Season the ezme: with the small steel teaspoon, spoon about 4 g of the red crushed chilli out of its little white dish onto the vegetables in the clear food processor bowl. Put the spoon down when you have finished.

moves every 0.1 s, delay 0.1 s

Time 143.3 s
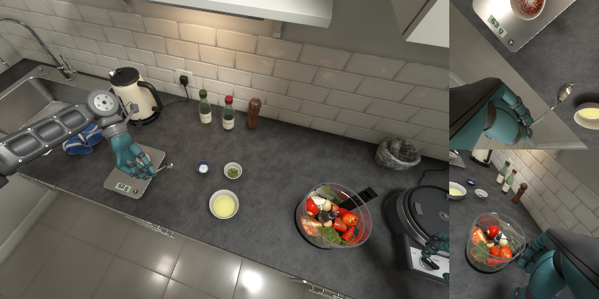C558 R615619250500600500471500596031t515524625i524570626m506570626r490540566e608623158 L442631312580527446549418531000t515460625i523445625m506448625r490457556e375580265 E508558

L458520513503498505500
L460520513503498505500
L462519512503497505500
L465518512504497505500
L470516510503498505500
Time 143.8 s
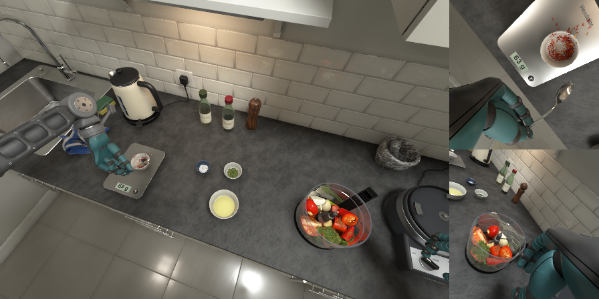C558 R615619250500600500471500596031t515524625i524570626m506570626r490540566e608623158 L421642319579537451554421529000t514460625i523446625m506448625r490457556e373581264 E508558

L476513508502499504500
L484509505502499503500
L489506504
Le501497502
hold
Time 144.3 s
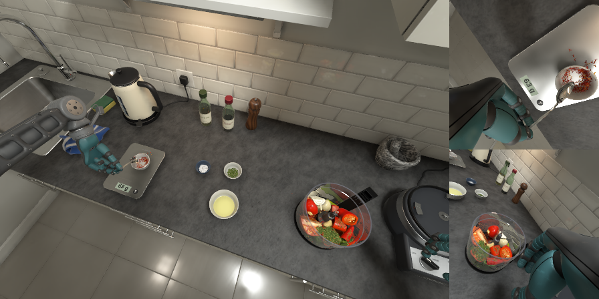C558 R615619250500600500471500596031t515524625i524570626m506570626r490540566e608622158 L411647323578542454557423527000t514460625i523446625m506448625r490457556e374582264 E508558

hold
hold
hold
hold
hold
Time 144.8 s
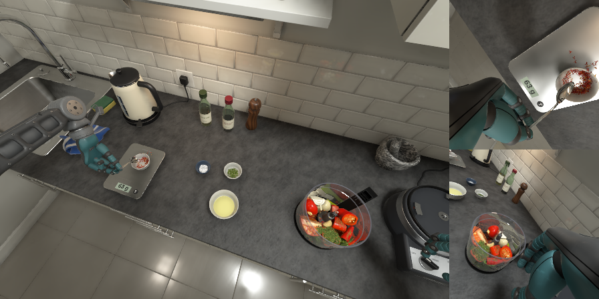C558 R615619250500600500471500596031t515524625i524570626m506570626r490540566e608623157 L411647323578542454558423527000t514460625i523446625m506448625r490457556e374582264 E508558

hold
Lt500490496m499506497
hold
hold
hold
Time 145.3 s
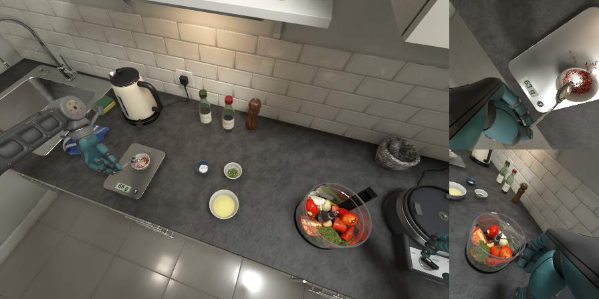C558 R615619250500600500471500596031t515524625i524570626m506570626r490540566e608623157 L411647323578542454558423527000t515460625i523446625m505449625r490457556e374582264 E508558

hold
hold
hold
hold
hold
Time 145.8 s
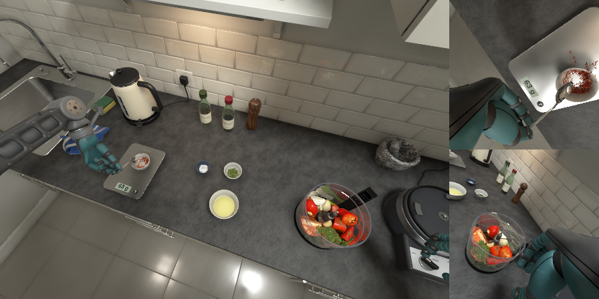C558 R615619250500600500471500596031t515524625i524570626m506570626r490540566e608623157 L411647323578542454558423527000t515461625i523446625m505449625r490457556e374582264 E508558

hold
hold
hold
hold
hold
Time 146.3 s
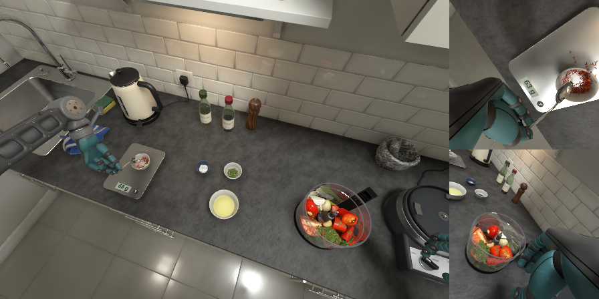C558 R615619250500600500471500596031t515524625i524570626m506570626r490540566e608623157 L411647323578542454558423527000t515461625i523446625m505449625r490457556e374582264 E508558

hold
hold
hold
hold
hold
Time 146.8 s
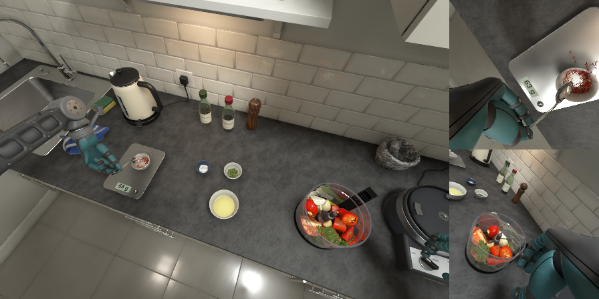C558 R615619250500600500471500596031t515524625i524570626m506570626r490540566e608623157 L411647323578542454558423527000t515461625i523446625m505449625r490457556e374582264 E508558

hold
hold
hold
hold
hold
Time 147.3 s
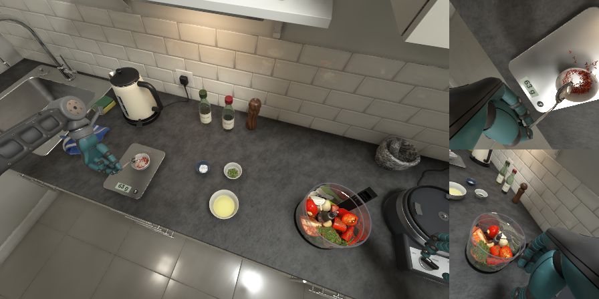C558 R615619250500600500471500596031t515524625i524570626m506570626r490540566e608623157 L411647323578542454558423527000t515461625i523446625m505449625r490457556e374582264 E508558

hold
hold
hold
hold
hold
